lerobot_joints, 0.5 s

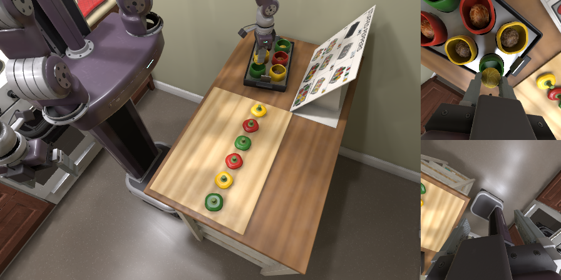R joints 61 -18 30 135 0 32 -13, 158 -360 316, 1 -1 -100, -74 -67 0, 94. L joints 37 52 14 89 0 25 -5, 406 445 126, 0 -1 -100, 53 -85 0, 38. Torso joints 887. Base. Camera 628 -365 846, -27 42 -86, 89 45 -6
{"right_j1.pos": 60.8, "right_j2.pos": -17.8, "right_j3.pos": 30.4, "right_j4.pos": 134.6, "right_j5.pos": 0.2, "right_j6.pos": 32.3, "right_j7.pos": -13.1, "right_grip.pos": 100, "left_j1.pos": 36.6, "left_j2.pos": 52.1, "left_j3.pos": 14.1, "left_j4.pos": 88.7, "left_j5.pos": 0.3, "left_j6.pos": 25.4, "left_j7.pos": -4.7, "left_grip.pos": 41, "t1.pos": 886.8, "forward.pos": 0.0, "left.pos": 0.0, "turn_left.pos": 0.0}

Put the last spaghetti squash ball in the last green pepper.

{"right_j1.pos": 60.8, "right_j2.pos": -17.8, "right_j3.pos": 30.4, "right_j4.pos": 134.6, "right_j5.pos": 0.2, "right_j6.pos": 32.3, "right_j7.pos": -13.1, "right_grip.pos": 100, "left_j1.pos": 36.4, "left_j2.pos": 53.7, "left_j3.pos": 14.6, "left_j4.pos": 87.9, "left_j5.pos": 0.4, "left_j6.pos": 24.1, "left_j7.pos": -4.5, "left_grip.pos": 35, "t1.pos": 886.7, "forward.pos": 0.1, "left.pos": 0.0, "turn_left.pos": 0.0}
